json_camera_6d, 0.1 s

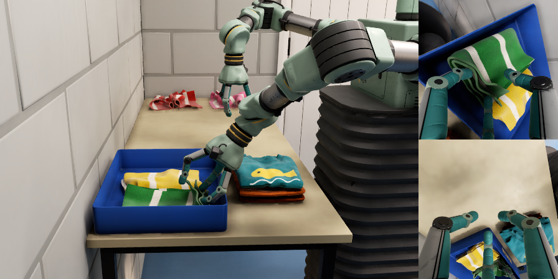R 77 -95 1394, -1 95 31, 55 26 -79, 42, tips 0 -29 146, 25 14 147, -25 14 146. L -28 118 1030, -60 78 20, -80 -55 -25, 65, tips 0 41 146, 35 -20 146, -35 -20 146. Base. Camera 506, 1 -95 -31
{"right": {"position": [0.077, -0.095, 1.394], "rotation": [0.834, -0.167, 0.525, 0.551, 0.261, -0.792], "gripper": 0.042, "thumb": [0.000, -0.029, 0.146], "index": [0.025, 0.014, 0.147], "middle": [-0.025, 0.014, 0.146]}, "left": {"position": [-0.028, 0.118, 1.030], "rotation": [0.086, 0.314, -0.946, -0.798, -0.546, -0.254], "gripper": 0.065, "thumb": [0.000, 0.041, 0.146], "index": [0.035, -0.020, 0.146], "middle": [-0.035, -0.020, 0.146]}, "base": [0.000, 0.000, 0.000]}

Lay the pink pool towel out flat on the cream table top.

{"right": {"position": [0.077, -0.095, 1.393], "rotation": [0.834, -0.167, 0.525, 0.551, 0.261, -0.792], "gripper": 0.042, "thumb": [0.000, -0.030, 0.146], "index": [0.025, 0.014, 0.147], "middle": [-0.025, 0.014, 0.146]}, "left": {"position": [-0.018, 0.108, 1.028], "rotation": [0.087, 0.315, -0.945, -0.820, -0.517, -0.247], "gripper": 0.065, "thumb": [0.000, 0.040, 0.146], "index": [0.035, -0.020, 0.146], "middle": [-0.035, -0.020, 0.146]}, "base": [0.000, 0.000, 0.000]}
